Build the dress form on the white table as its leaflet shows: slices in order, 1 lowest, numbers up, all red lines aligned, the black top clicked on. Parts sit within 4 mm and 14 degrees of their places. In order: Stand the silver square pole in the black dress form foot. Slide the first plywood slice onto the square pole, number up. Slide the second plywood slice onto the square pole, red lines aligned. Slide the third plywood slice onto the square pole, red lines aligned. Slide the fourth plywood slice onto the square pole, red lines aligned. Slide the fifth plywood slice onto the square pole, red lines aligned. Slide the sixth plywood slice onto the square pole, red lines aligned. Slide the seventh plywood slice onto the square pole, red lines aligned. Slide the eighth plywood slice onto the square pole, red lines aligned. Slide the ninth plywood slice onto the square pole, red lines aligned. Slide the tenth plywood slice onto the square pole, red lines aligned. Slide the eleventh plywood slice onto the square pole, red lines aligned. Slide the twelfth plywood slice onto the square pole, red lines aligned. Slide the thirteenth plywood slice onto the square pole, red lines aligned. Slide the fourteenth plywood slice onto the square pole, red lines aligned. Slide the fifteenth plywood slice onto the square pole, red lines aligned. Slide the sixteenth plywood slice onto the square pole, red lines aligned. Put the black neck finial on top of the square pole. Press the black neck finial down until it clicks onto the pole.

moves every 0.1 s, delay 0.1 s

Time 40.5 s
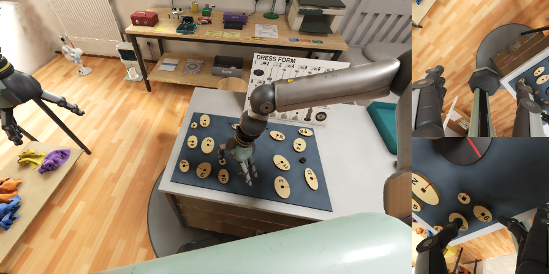C552 R519650336483598497578512438065t500458644i523601631m500540646r477602629e595549333 L393588332500600501582500557126t500576645i523426647m500426647r477426647e373507267

R462502544499476494500e442485517
R469503549498479495500e448489511
R481507552498484497500e458493505
R493512550499490498500e473499502
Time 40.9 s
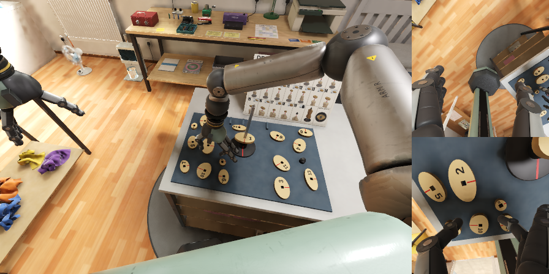C552 R502652356495599489596502473065t500458644i523601631m500540646r477602629e561547342 L393589332500600501582499557126t500576645i523426647m500426647r477426647e374508267

R499515538
R501519520
R502515509501500500500
hold
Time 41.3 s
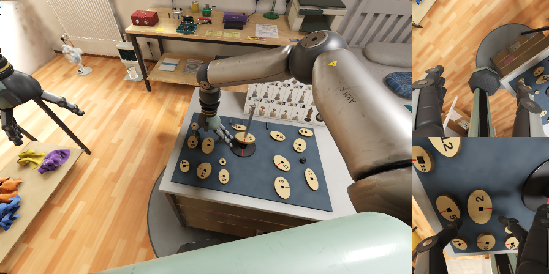C552 R501657368497599488598500479065t500458644i523601631m500540646r477602629e553551342 L393588332500600501582500557126t500576645i523426647m500426647r477426647e374508266

R500502503
hold
hold
hold
R500503502
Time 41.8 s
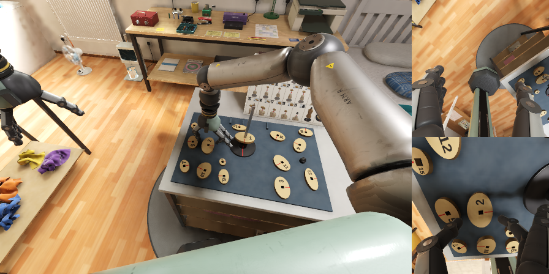C552 R501657369497599490598501479065t500458644i523601631m500540646r477602629e553551342 L393588332500600501582499557126t500576645i523426647m500426647r477426647e374508267

hold
R500503502
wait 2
R501514503t500504500i500502498m500496500
R501524503t500505500m500495500
R501524502m500495500
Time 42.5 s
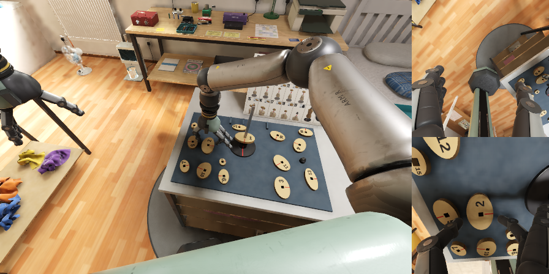C552 R501662369497599489598501479060t500460644i523601631m500538646r477602629e552554342 L393588332500600501582499557126t500576645i523426647m500426647r477426647e374508267

R500515503t500505500i500502498m500495500
R500509502t500505500m500495500
Rt500500501m500499500
Rt500503500i500501499m500494499r500498501
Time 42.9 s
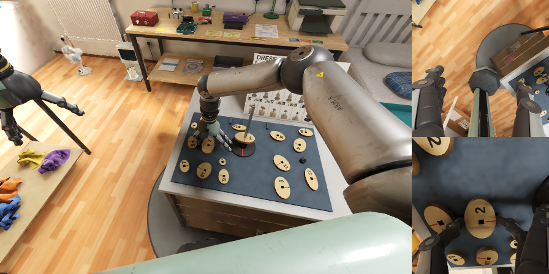C552 R501665369497599490598501479055t500462645i523600632m500535646r477602629e551556342 L393588332500600501582499557126t500576645i523426647m500426647r477426647e374508267

R500501502t500506499i500498502m500489498r500494505
R501486502500502500500i500494504r500494505
R502467503500504500500t500507499i500493505m500490499r500494505
R504453503500512499500t500507499i500494505r500494505
R506448502500520499500i500493504r500493505
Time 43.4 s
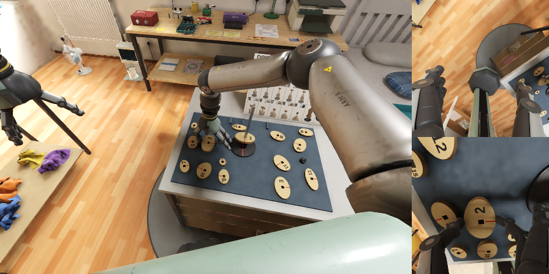C552 R501658369497599490597501476053t500463645i523594636m500534646r477596634e555551342 L393588332500600501582500557126t500576645i523426647m500426647r477426647e374508266

R507447502500526499500i500493504r500493504
R508448502500530499500i500493504r500493504
R510447503500532499500i500493504r500493504e534460488
R512448503500532500500i500493504r500493504e531456485
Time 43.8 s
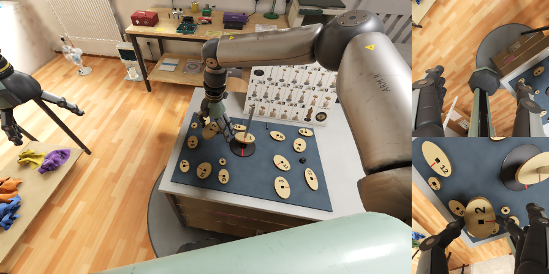C552 R505631369494600493578500438053t500463645i523585641m500534646r477587640e567535340 L393588332500600501582499557126t500576645i523426647m500426647r477426647e374508267

R513449502500532500500r500493504e530456482
R515451502499532500500e529457479
R520452502499532500500e531459476
R526455502499532501500e535461472
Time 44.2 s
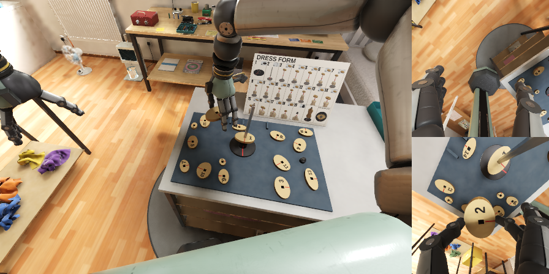C552 R511608369491600497540501408053t500463645i523580645m500534646r477580645e575519333 L393588332500600501582499557126t500576645i523426647m500426647r477426647e374507267

R535466502499531501500e542471471
R544476502499529501500e547478469
R549494502498522501500e549490471
R546508502498514501500e547502475
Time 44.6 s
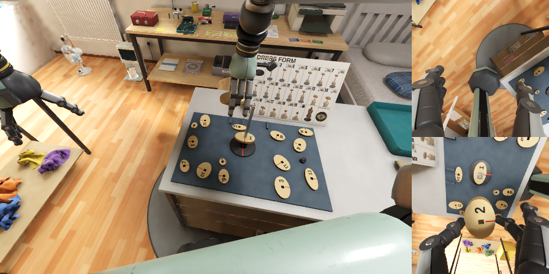C552 R527594369489599501497501400053t500463645i523580645m500534646r477579645e590512324 L393588332500600501582499557126t500576645i523426647m500426647r477426647e374508267

R536513503499508500500e539506480
R523512503e530503483
R511508502500500500500
hold
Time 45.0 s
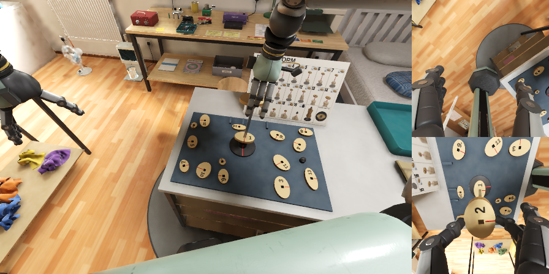C552 R540598369489599501487499401053t500463645i523580645m500534646r477579645e597514321 L393587332500600501582500557126t500576645i523426647m500426647r477426647e373507267

R499501502
hold
hold
hold
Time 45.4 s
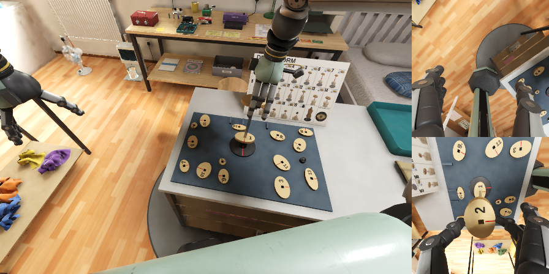C552 R541599369488599501487500401053t500463645i523580645m500534646r477579645e598515321 L393588332500600501582500557126t500576645i523426647m500426647r477426647e373507267

hold
R500500502
hold
hold
hold
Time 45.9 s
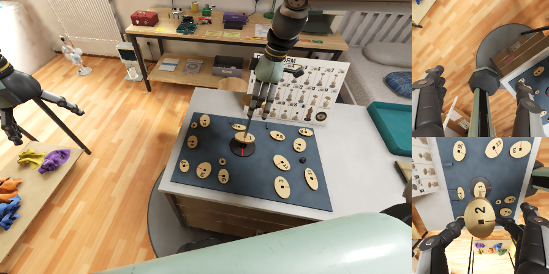C552 R541598369488599501487500401053t500463645i523580645m500534646r477579645e598515321 L393588332500600501582500557126t500576645i523426647m500426647r477426647e373507267

R500503502499501500500
R500505502499503501500
R500507502500504501500
R500507502
R500506502
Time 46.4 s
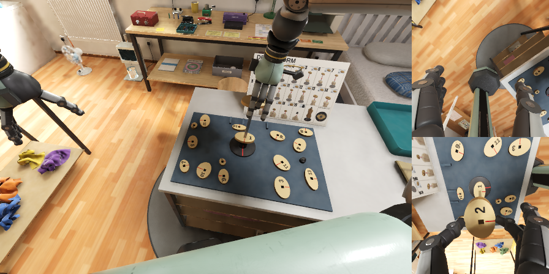C552 R541600369488599501483499401053t500463645i523580645m500534646r477579645e599516321 L393588332500600501582500557126t500576645i523426647m500426647r477426647e373507267

R500506502
R499507502
R499507502
R500506502
